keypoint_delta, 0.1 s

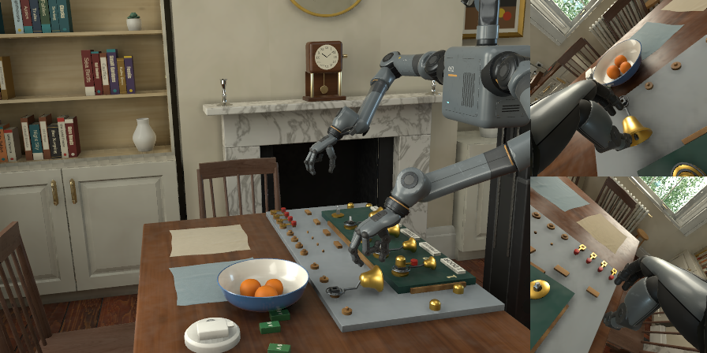R 202 472 1979, 1 100 0, -98 1 -20, 54, tips 17 11 123, 27 82 125, 6 82 125, -13 40 67. L 255 542 1276, 0 100 0, 98 0 20, 45, tips 16 -16 123, 26 -78 125, 6 -78 125, -13 -40 66. Base. Camera 654, -1 24 97, 100 3 0

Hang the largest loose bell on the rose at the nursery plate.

R500500500495500499504500501t500500500i500500500m500500500r500500500 L500502500504499500495499498t500503500i501497500m500497500r500500500
